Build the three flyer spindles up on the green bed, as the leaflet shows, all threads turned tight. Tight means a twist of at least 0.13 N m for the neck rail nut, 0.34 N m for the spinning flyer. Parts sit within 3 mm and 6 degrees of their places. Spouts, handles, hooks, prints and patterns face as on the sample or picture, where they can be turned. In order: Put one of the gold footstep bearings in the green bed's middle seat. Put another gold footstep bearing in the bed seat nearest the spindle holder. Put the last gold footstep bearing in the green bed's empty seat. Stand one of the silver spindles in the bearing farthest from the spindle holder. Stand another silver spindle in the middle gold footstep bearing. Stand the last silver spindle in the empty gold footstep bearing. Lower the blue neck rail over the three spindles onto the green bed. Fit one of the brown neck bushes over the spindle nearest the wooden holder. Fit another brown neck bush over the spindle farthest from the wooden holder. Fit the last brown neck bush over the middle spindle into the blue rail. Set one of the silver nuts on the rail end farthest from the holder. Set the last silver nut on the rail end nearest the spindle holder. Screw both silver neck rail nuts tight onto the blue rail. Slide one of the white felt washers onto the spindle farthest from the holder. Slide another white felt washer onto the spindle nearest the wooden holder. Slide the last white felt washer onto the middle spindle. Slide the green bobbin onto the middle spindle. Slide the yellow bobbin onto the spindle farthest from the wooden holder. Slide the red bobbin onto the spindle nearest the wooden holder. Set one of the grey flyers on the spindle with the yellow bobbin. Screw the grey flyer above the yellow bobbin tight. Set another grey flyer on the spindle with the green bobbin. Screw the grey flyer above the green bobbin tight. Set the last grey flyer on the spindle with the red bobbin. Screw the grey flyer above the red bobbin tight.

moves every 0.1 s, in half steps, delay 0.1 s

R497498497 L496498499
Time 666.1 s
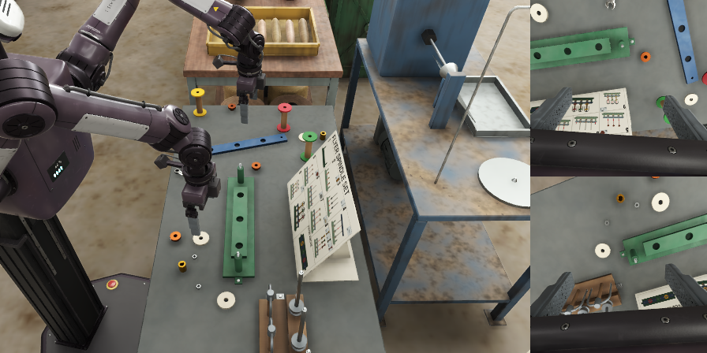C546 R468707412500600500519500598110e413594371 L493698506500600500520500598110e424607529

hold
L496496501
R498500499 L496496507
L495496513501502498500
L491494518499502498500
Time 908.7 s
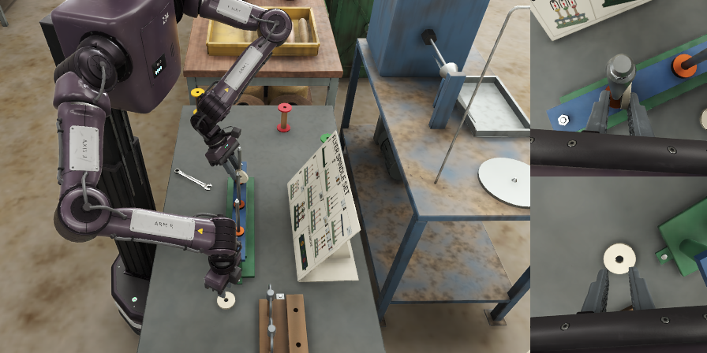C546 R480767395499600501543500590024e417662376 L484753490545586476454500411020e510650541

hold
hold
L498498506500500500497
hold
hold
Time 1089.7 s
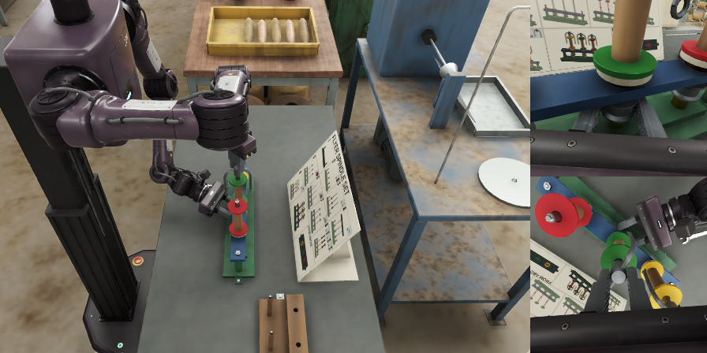C546 R486718464500600500443500582020e484622396 L489769463589524462461499408038e420699540

R498500499498556499500
hold
hold
R499500498498500499510
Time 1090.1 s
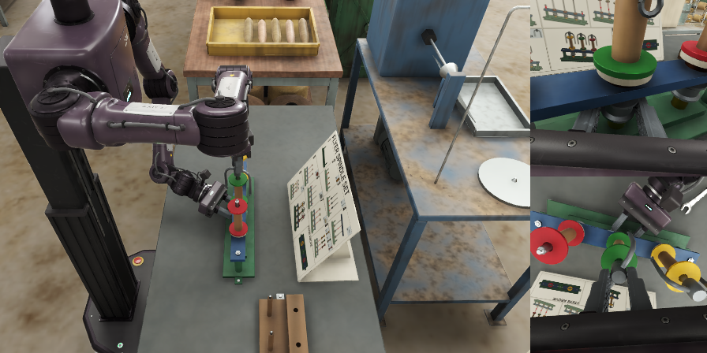C546 R486718464500600500465500594020e484624395 L489769463589524462461499408038e420699540

hold
hold
hold
R498498501
R498496501501472498500
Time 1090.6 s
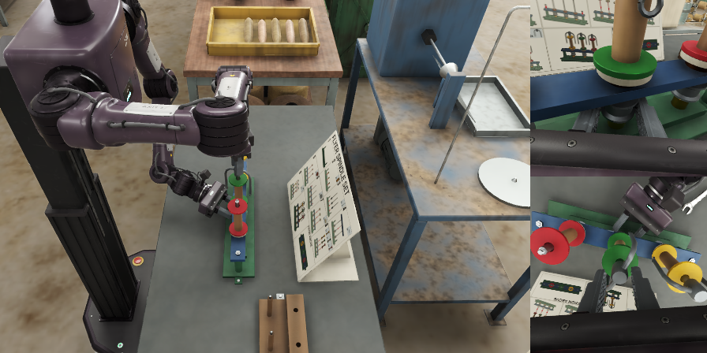C546 R486718463500600500465500594030e484624395 L489769463589524462462499408038e420699540

R498494501501428498500e499478504
R498496499500400500500
R498498501500394500500
R498498501500394500500e497472510
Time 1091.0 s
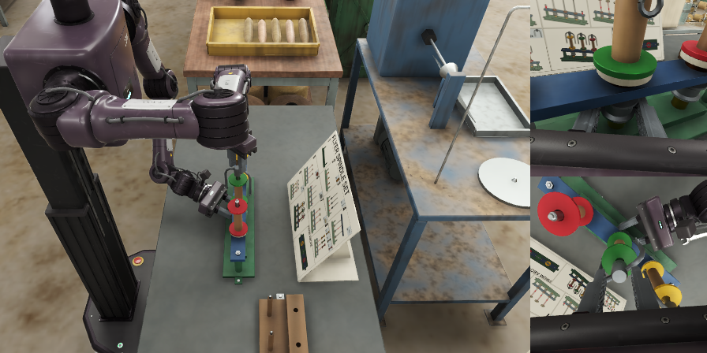C546 R486718464500600500415500553030e483619396 L489769463589524462462499408038e420699540

R498498499500392500500
R496498499500392500500e496468509
R496500501500394500500
R498498501500392500500
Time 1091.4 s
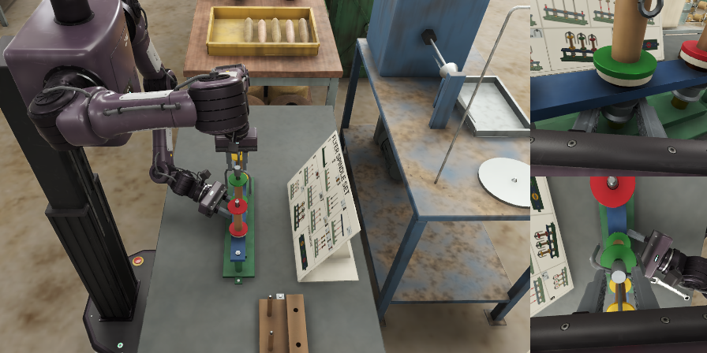C546 R486718464500600500403500474030e482612399 L489769463589524463462499408038e420699540

R498498499500392500500e494470515
R498498499500394500500
R498498501502392501500
R498500499502392501500e491470518
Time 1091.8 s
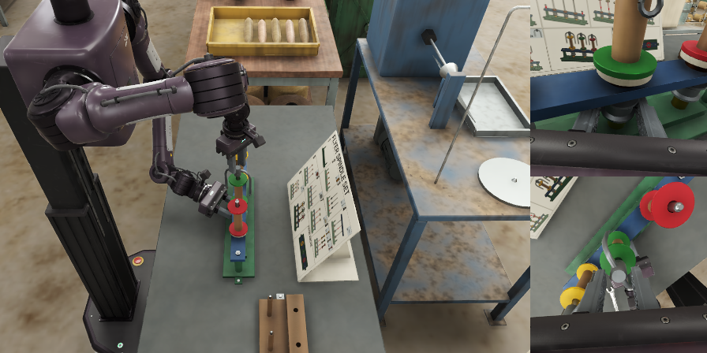C546 R486718464499600500453500412030e481606402 L489769463589524462461499408038e420699540

R498500499501392498500
R496498499501394498500
R496498499500394500500e488470524
R498498499500394500500
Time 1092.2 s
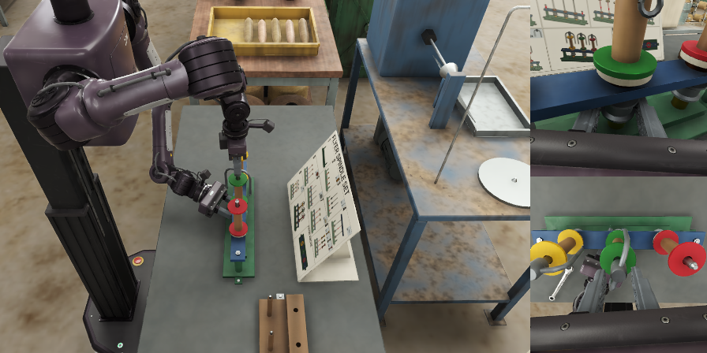C546 R486718463499600500531500405030e479599407 L489769463589524462461499408038e420699540

R498498501500392500500
R498498499500392500500
R498498499500394500500e493490511
R498500499502392501500e501504498
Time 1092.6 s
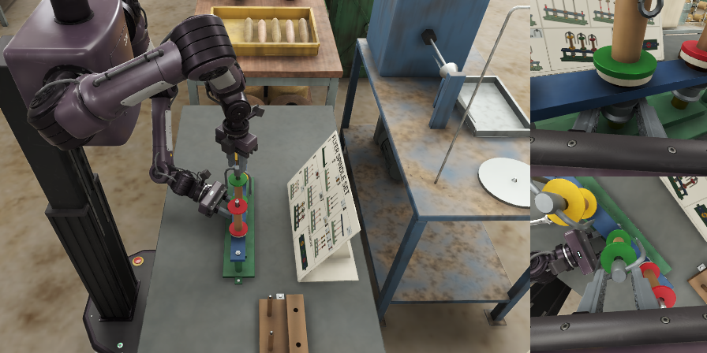C546 R486718464500600499591500458030e476594412 L489769463589524462461499408038e420699540

R498500499502392501500e500502500
R498498499500392500500e501500502
R496498501500394500500e502502501
R498498501500394500500e499500502
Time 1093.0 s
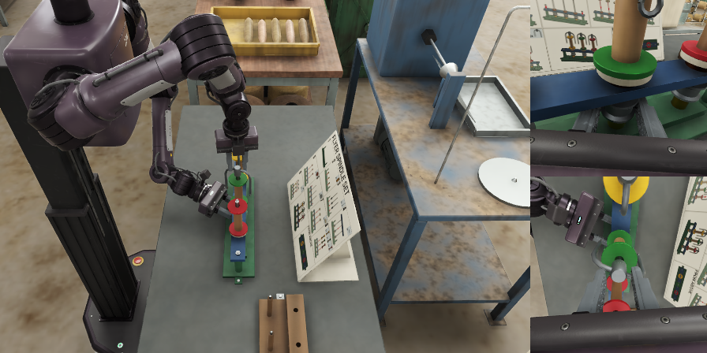C546 R486718464500600500593501537030e476594412 L489769463589524462461499408038e420699540

R498500499500392500500e502504501
R498506499500410500500
R498518499500440500500
R498518499501466498500
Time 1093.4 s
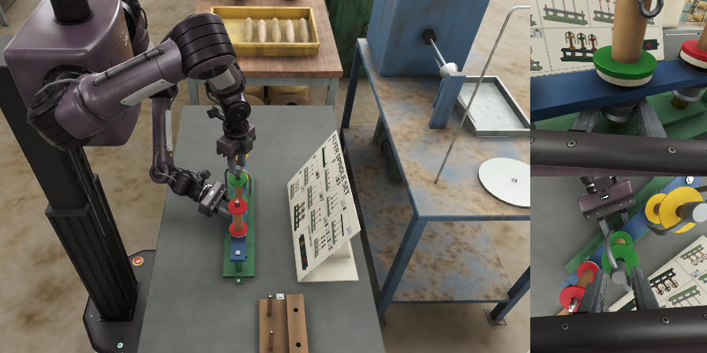C546 R486720464500600499551501586030e476595414 L489769463589524462461499408038e420699540

R498510499
R498502499500498500500
R498498499500500500470
hold
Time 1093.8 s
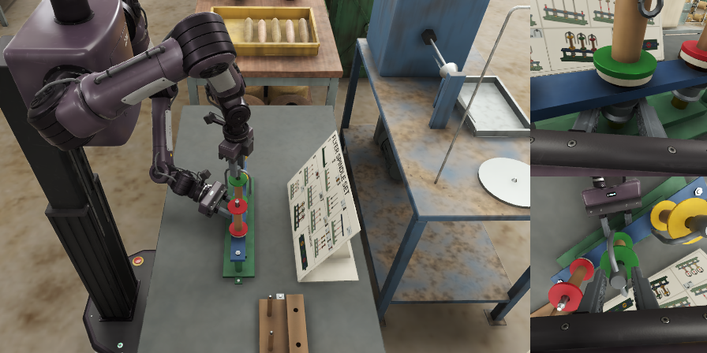C546 R486721464500600499546501589030e476595414 L489769463589524462461499408038e420699540

hold
hold
hold
hold
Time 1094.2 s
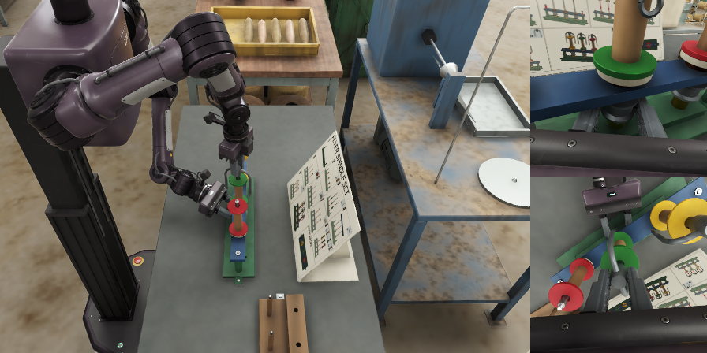C546 R486721464500600499546500589020e476595414 L489769463589524462461499408038e420699540

hold
R498500499500528500500e515526475
R498500499500570500500
R498500499500596500500
R498500499500602500500
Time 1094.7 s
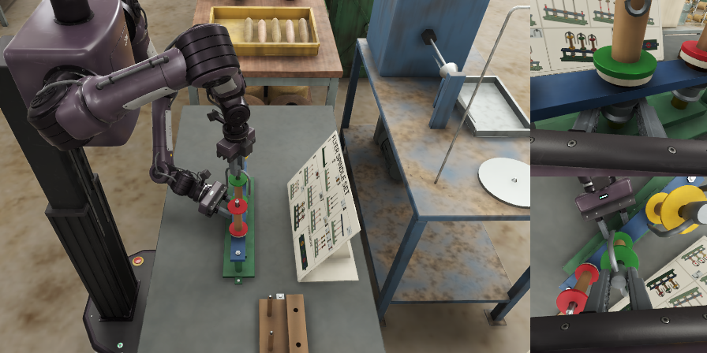C546 R486721464500600499573500568020e479601409 L489769463589524462461499408038e420699540

R496500499500602500500
R496500499500604500500
R498500499500604500500
R498500499500604500500
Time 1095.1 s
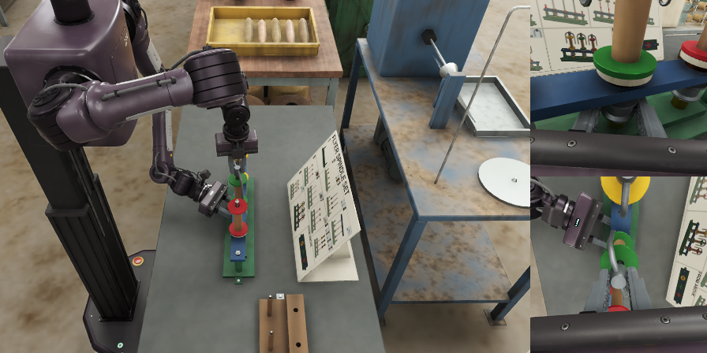C546 R486721464500600500600500506020e481606405 L489769463589524462461499408038e420699540

R498500499498602499500
R498500499498602499500
R498500499500604500500
R496500499500604500500e504524486
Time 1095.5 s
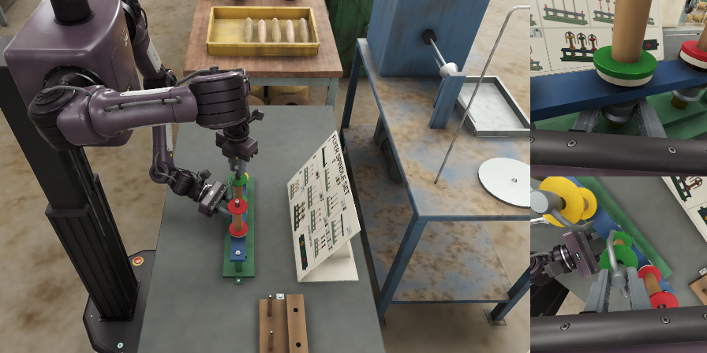C546 R486721464499600500575501434020e483614400 L489769463589524462461499408038e420699540

R496500499498604499500e502516499
R498500499498602499500
R499500498498602499500e502520492
R499500498498604501500
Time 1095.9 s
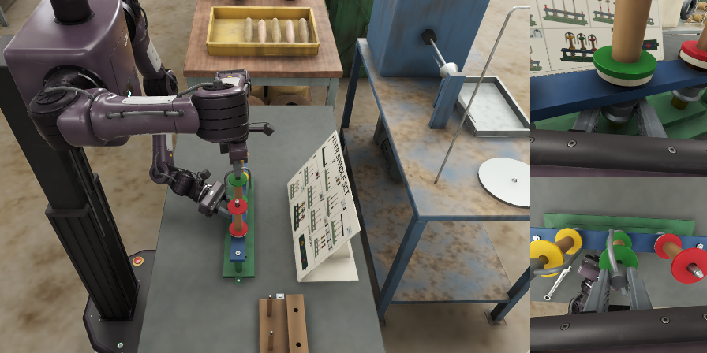C546 R486721464500600501497501400020e483620397 L489769463589524462461499408038e420699540

R498500499498596501500
R496500499498580499500
R496500499498570499500
R499500498498568501500
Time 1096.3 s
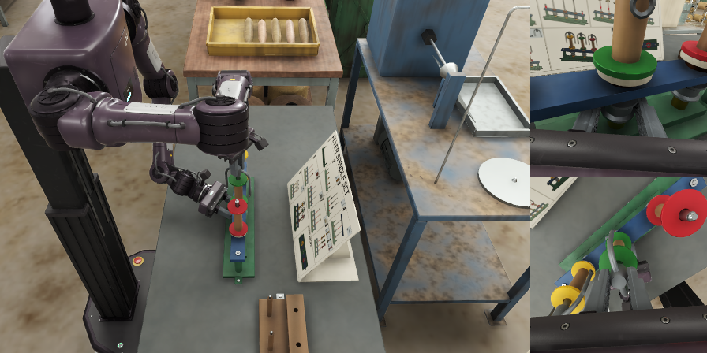C546 R486721464500600501436501424020e484625395 L489769463589524462461499408038e420699540

R499500498498568501500e501498504
R496500499498568501500
R496500499498568499500e500492508
R496500499498568501500e500490508 Le501502498
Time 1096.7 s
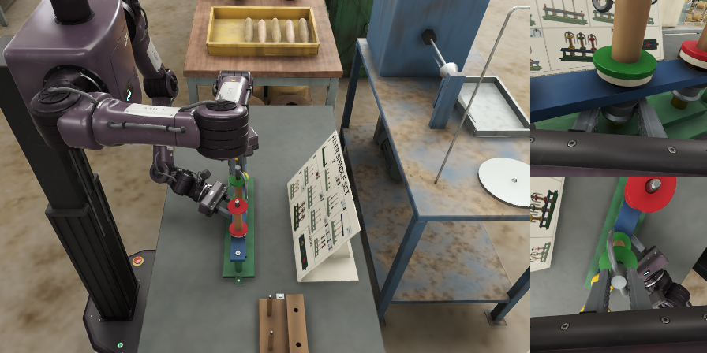C546 R486721464500600501406501465020e484625395 L489769463589524462461499408038e420699541

R498500499498558501500
R498498499501480498500 L500498500500500500500e502502501
L498498499
hold
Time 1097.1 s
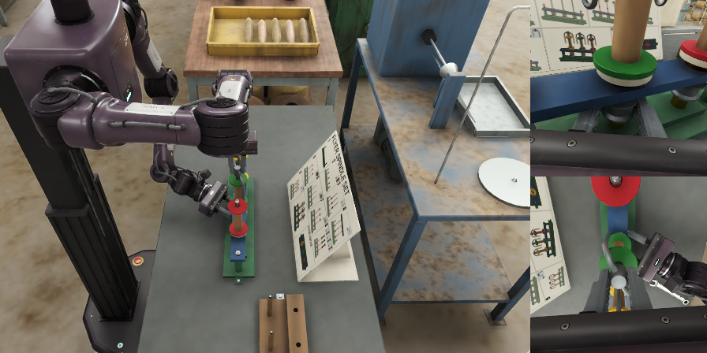C546 R486721463501600501403501476020e484624395 L489769463589525462461500408038e420700541

hold
hold
R498498501500516500500
R498498501500534500500
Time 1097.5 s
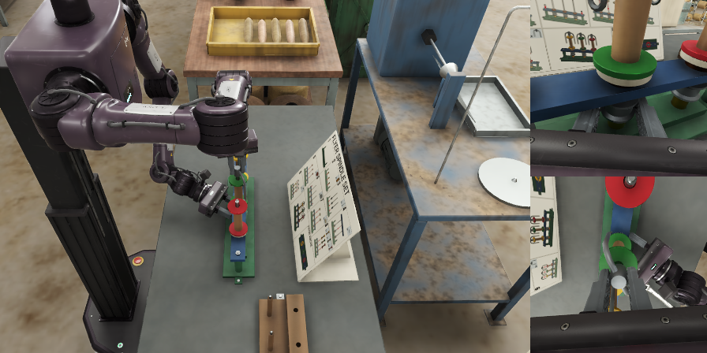C546 R486721464501600501402501479020e484624395 L489769463589524461460499408038e420699541

R498498499502546501500
R498498499500544500500e501494498
R499498498500528500500
hold
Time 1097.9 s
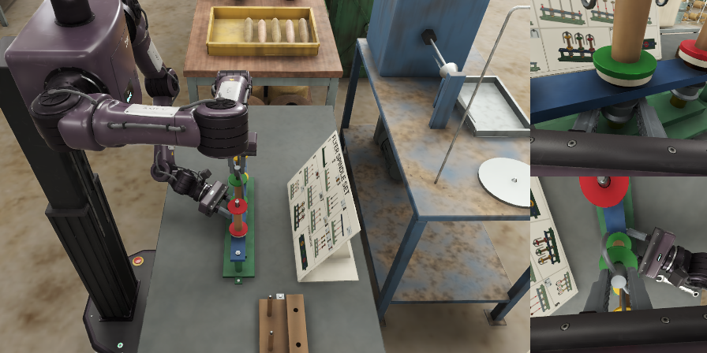C546 R486721464501600501400501506020e484624395 L489769463588525460459499409038e421699542

hold
R498498499500520500500e500498500
R498498499500534500500
R498498499500526500500
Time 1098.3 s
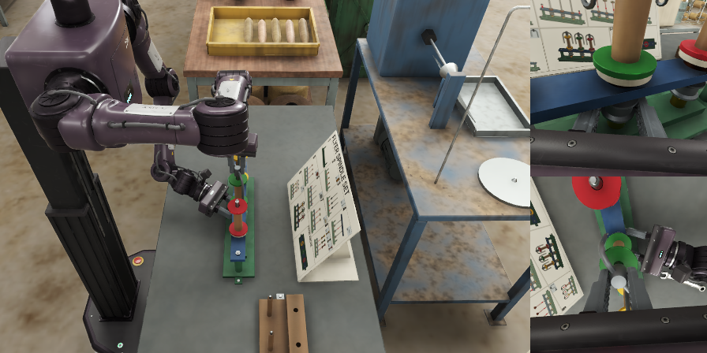C546 R486721464501600501401501516020e484624395 L489769463588525459458499409038e421699543

R498498499500516500500
hold
hold
L499498502500490500517
hold
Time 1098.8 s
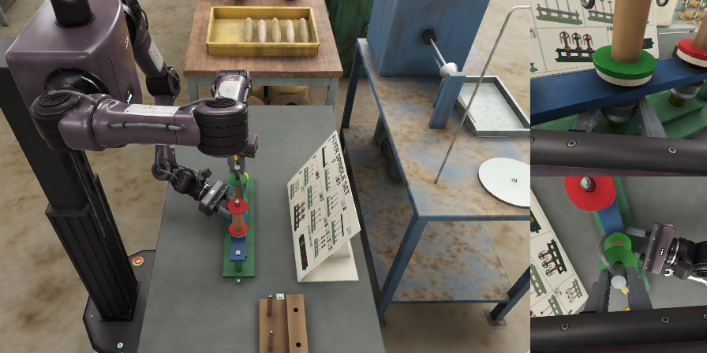C546 R486721464501600501402501519020e484624395 L489769463587525458457499410038e421699543

hold
hold
hold
hold
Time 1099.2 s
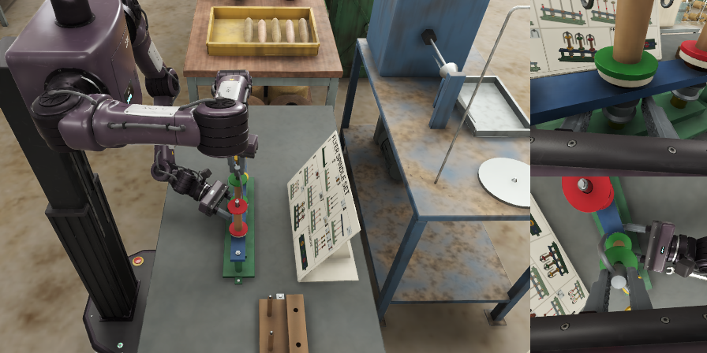C546 R486721464501600501403501523020e484625395 L489769463589525461460499408055e421700542

R498498501
hold
R498498501500508500500
R499498502500522500500e501498504
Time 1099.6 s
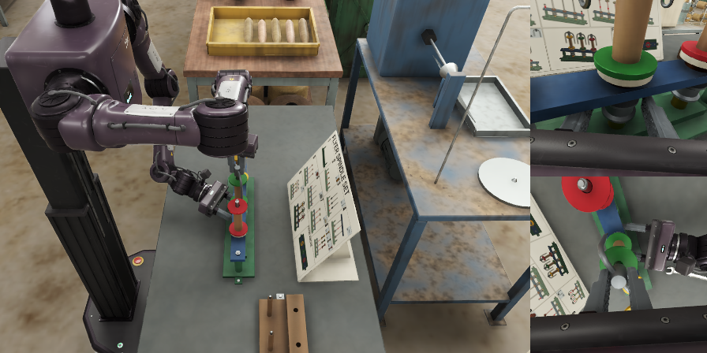C546 R486721464501600500403501524020e484625396 L489769463589525462461499408055e420700541

R499498502500530500500e500488506
R498498501500534500500e500488508
R498498501500530500500 L498500499
R498498499502520501500
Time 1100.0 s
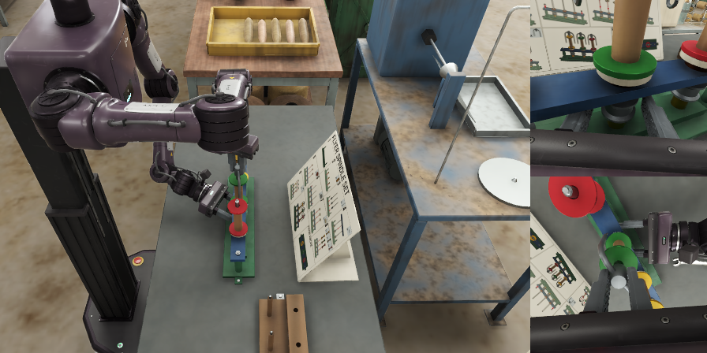C546 R486721464500600500410501543020e484623397 L489769463589525462461499408055e420700541

R498498499502510501500
hold
hold
hold
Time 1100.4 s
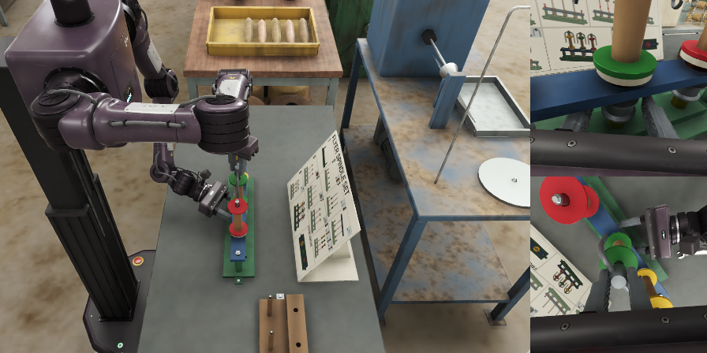C546 R486721464500600500414500551020e484624397 L489769463589525462461499408055e420700541

R498498501500500500512
hold
hold
hold
R499500498
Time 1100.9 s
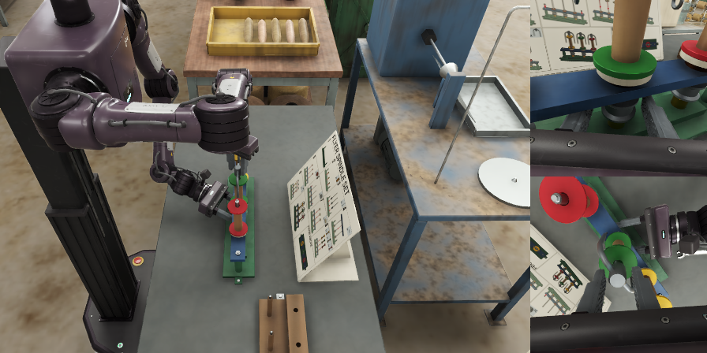C546 R486721465500600500414500551032e484624397 L489769463589525462461499408055e420700541

hold
R499492498 L491498502
R498478499e499478498 L480498507
R497462495500500500503e496464493 L459500516
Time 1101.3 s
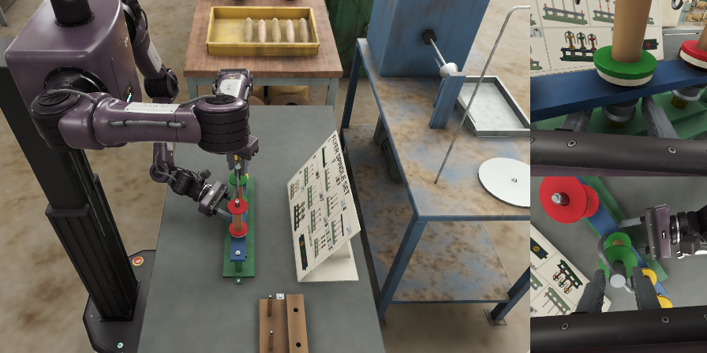C546 R486720464500600500414500551032e484622397 L488769464589525462461499408055e419699542

R500452485500498500500e492456483 L438498525
R505460464500496500500e487452470 L436498525
R511482435500492500500e483462446 L452498516501500498500
R517502411500490500500e479482422 L473500509
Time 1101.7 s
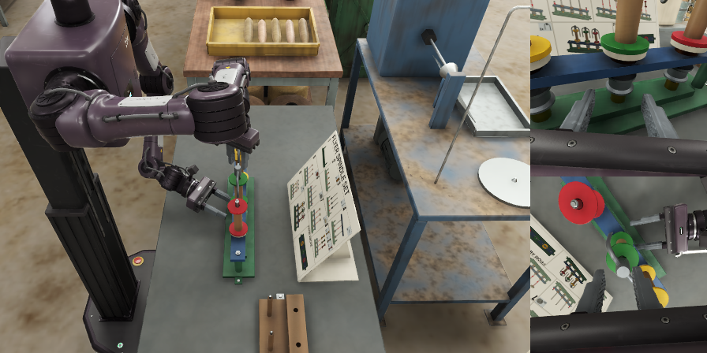C546 R487712459500600500413500549034e481612389 L476769469589525462461499408055e414699546

R521510396500488500500e473496412
R521510390500488500500
R518510391500488500500 L499498498
R518512393500486500500
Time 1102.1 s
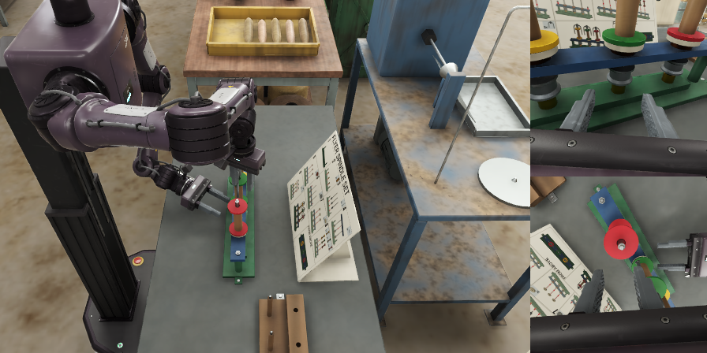C546 R491713439500600500409500542035e476612375 L474769469589524462461499408055e414699546

R519514395500486500500
R519516395498488499500
R521518394498488499500
R521520396500486500500
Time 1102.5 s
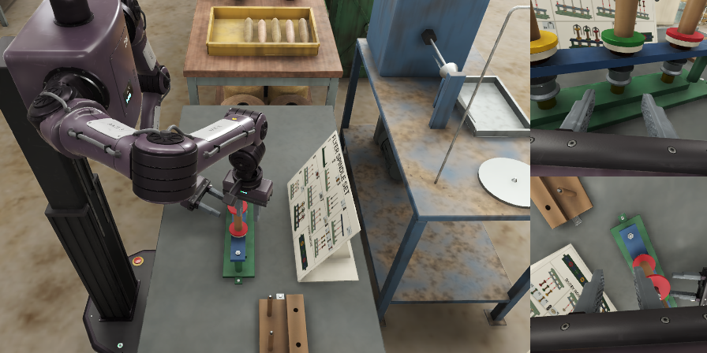C546 R496717413500600501405500532035e462615354 L474769469589524462461499408055e413699546

R519522395500486500500e450528448
R518526397498488499500e452536452
R518530397498488499500
R518532399498486499500e466528472
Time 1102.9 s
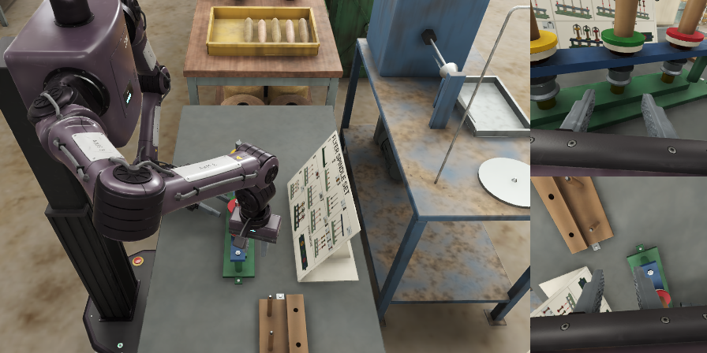C546 R501723390500600501403499523035e451621344 L474769469589524462461499408055e413699546

R519532402498486499500
R517534401500486500500
R517536401500486500500e486526490
R519536402499488498500
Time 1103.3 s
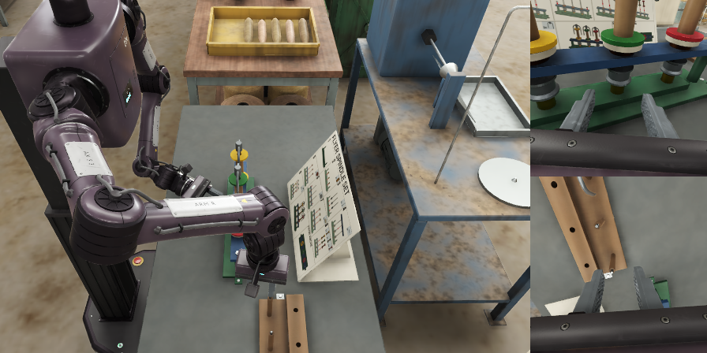C546 R505731367499600501401499512035e446627340 L474769469589524462461499408055e413699546

R517538401499488498500
R517534409498488499500
R515530419498488499500
R513526433501490498500
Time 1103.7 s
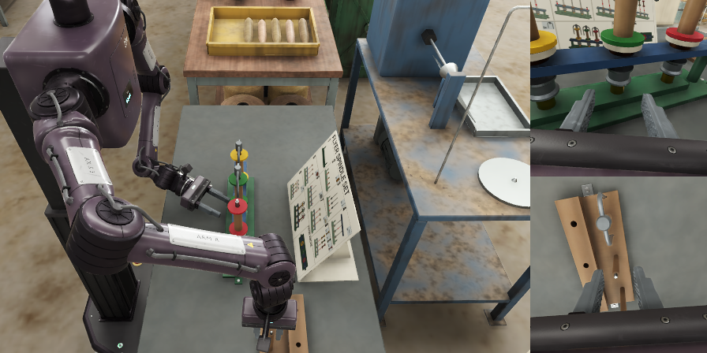C546 R509739346499600500400499503035e447630341 L474769469589524462461499408055e414699546

R509520451501494498500
R504510468498496499500
R501502488
hold
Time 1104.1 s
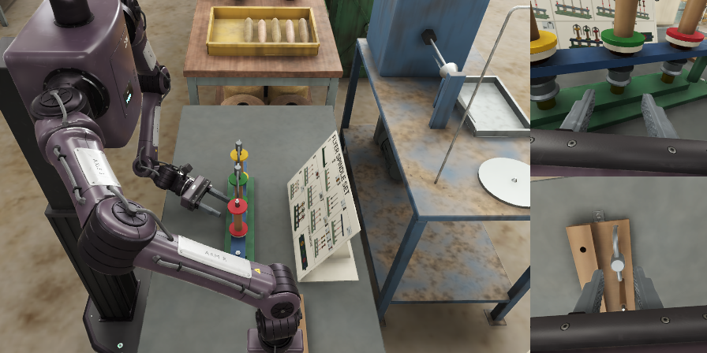C546 R511743336500600500400500498035e449632342 L474769469589524462461499408055e414699546

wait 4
R497498503
hold
hold
hold
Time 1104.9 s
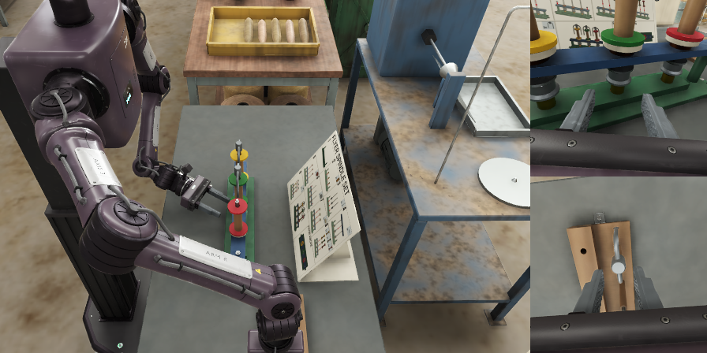C546 R511743336500600500400500498035e449632342 L474769469589524462461499408055e413699546

R499508504
R499518504500498500500
R499530502
R498536499501498498500
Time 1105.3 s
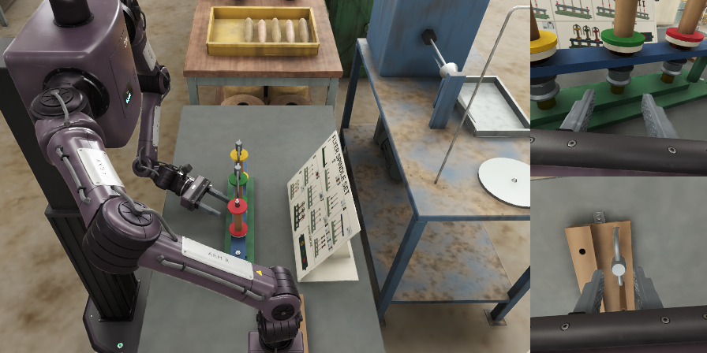C546 R511748336499600500400499498035e451634343 L474769469589524462461499408055e414699546

R498530501
R498516501
R498506501
hold
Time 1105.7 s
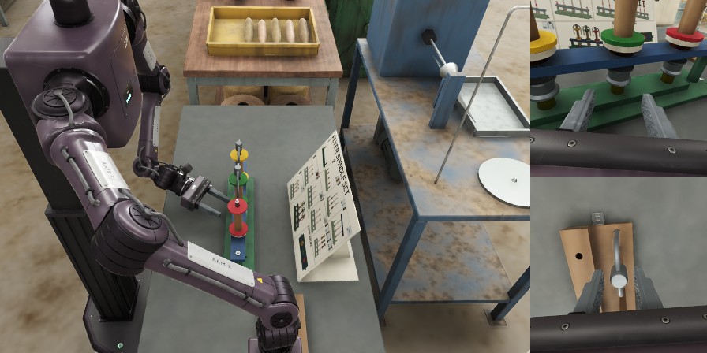C546 R511753336500600500400500497035e452637344 L474769469589524462461499408055e414699546

R499498504
R499498504500500500465
hold
hold
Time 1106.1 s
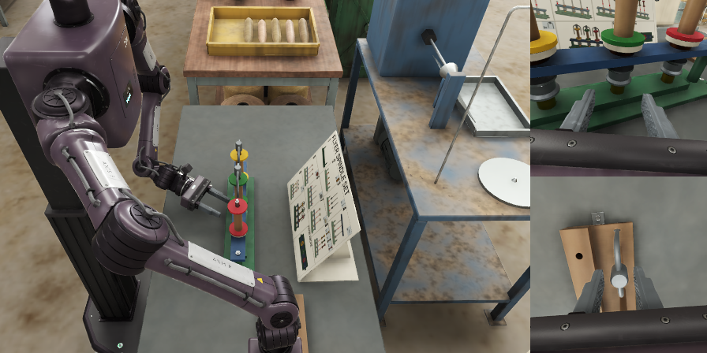C546 R512753336500600501400500497031e452637344 L474769469589524462461499408055e413699546

hold
hold
hold
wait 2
R498482501 L497500489
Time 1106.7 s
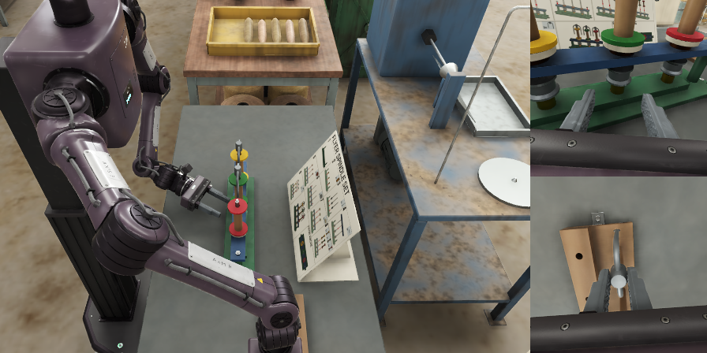C546 R512753336500600500400500497020e452637344 L474769469589524462461499408055e413699546

R498466501 L495502472
R498442501 L489504446
R496424501500494500500 L486504426
R498412501500478500500 L495498416
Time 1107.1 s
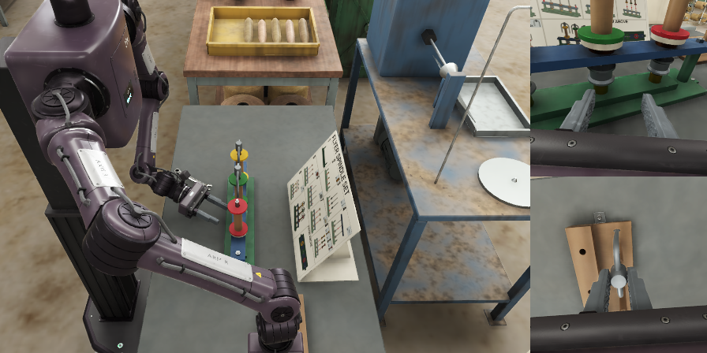C546 R511742336500600500400500495020e448632341 L473770458589524462461499408055e412702537

R498412508500462500500 L507494417
R496420524500444500500 L512494439
R491432541500428500500 L512496464
R485440558500422500500 L515498481500500500500
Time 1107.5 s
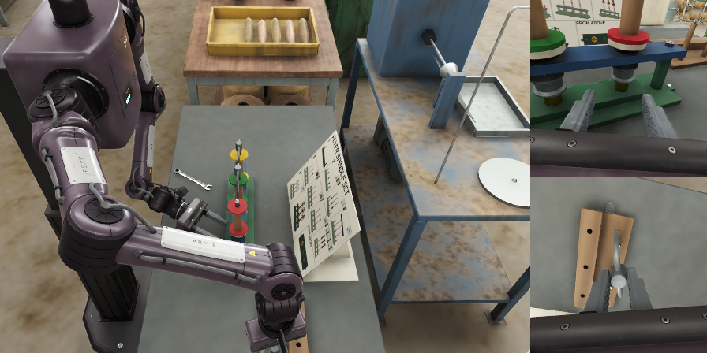C546 R511725340500600500410501456020e442625338 L475769444589524462461499408055e412704526

R482446570500422500500 L523498490
R481452574500422500500 L537498487
R482456578500420500500e499478502 L548498482
R483458582500420500500 L546498481
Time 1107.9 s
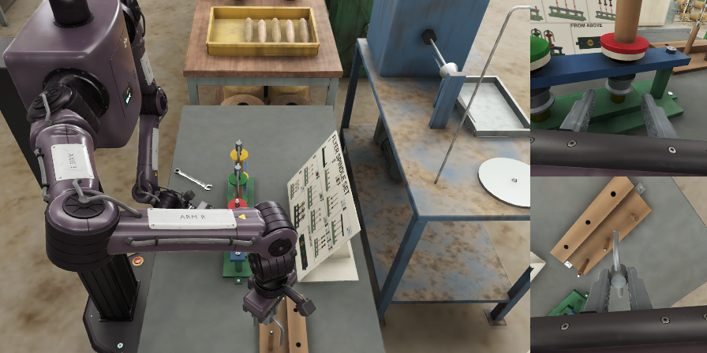C546 R507715356500600500452500412020e440622337 L483769440589524462461500408055e416704522

R480460584500422500500 L537500487
R478462585500422500500 L525498490
R479460590500420500500 L518496494
R478462591500420500500e528474520 L507498498
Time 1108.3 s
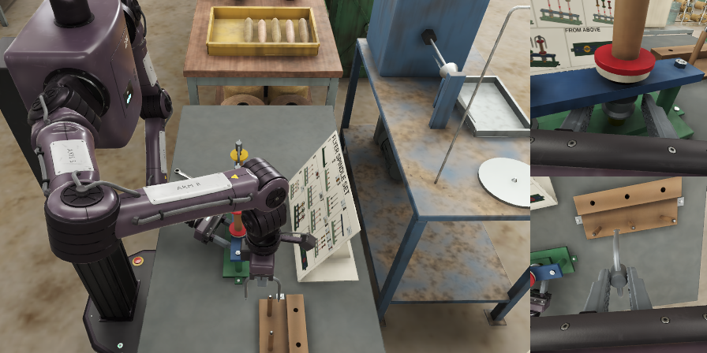C546 R503707374500600500510500401020e442618339 L489769437589524462461499408055e418703519

R478464591502420501500e529472522 L502500501500500500460
R478466591502422501500e531470525 L498500501500500500460
R478468591500422500500 L498498501500500500460
R479468590500422500500
